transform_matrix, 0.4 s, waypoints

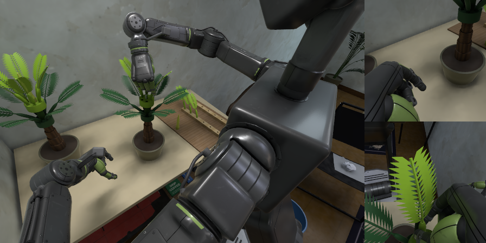R 438 -1 383, -4 -28 -96, -69 70 -18, 0, tips 16 36 124, 16 57 126, 6 45 63, -10 43 56, -22 41 51. L 395 253 208, -23 -44 -87, -88 47 -1, 40, tips 15 -9 124, 15 -85 125, 7 -43 74, -10 -40 66, -21 -39 59. Base. Camera 28 416 745, 40 -64 -66, -80 -60 9
right matrix: -0.720 -0.693 -0.035 0.438 -0.658 0.699 -0.281 -0.001 0.219 -0.179 -0.959 0.383; gripper: 0.000; thumb: 0.016 0.036 0.124; index: 0.016 0.057 0.126; middle: 0.006 0.045 0.063; ring: -0.010 0.043 0.056; little: -0.022 0.041 0.051
left matrix: -0.414 -0.881 -0.230 0.395 -0.760 0.474 -0.445 0.253 0.501 -0.009 -0.865 0.208; gripper: 0.040; thumb: 0.015 -0.009 0.124; index: 0.015 -0.085 0.125; middle: 0.007 -0.043 0.074; ring: -0.010 -0.040 0.066; little: -0.021 -0.039 0.059
base: 0.000 0.000 0.000

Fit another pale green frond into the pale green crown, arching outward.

right matrix: -0.721 -0.692 -0.036 0.440 -0.658 0.699 -0.281 -0.001 0.220 -0.179 -0.959 0.371; thumb: 0.017 0.053 0.118; index: 0.019 0.039 0.118; little: -0.021 0.041 0.052
left matrix: -0.414 -0.881 -0.230 0.395 -0.761 0.474 -0.444 0.253 0.500 -0.009 -0.866 0.208; thumb: 0.015 -0.008 0.124
